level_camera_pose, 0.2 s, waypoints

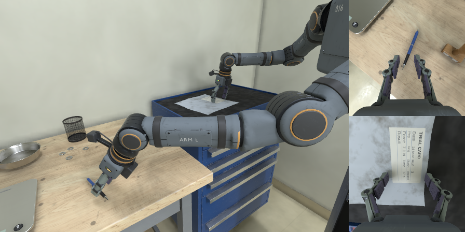R 245 339 1054, -13 98 16, 78 0 63, 90. L -219 371 416, -55 81 21, 35 0 94, 38. Camera 416, -2 38 92, 100 5 0
R561585513487598516578500563090 L445593354445581521535500594038

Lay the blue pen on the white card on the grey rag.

R561584513
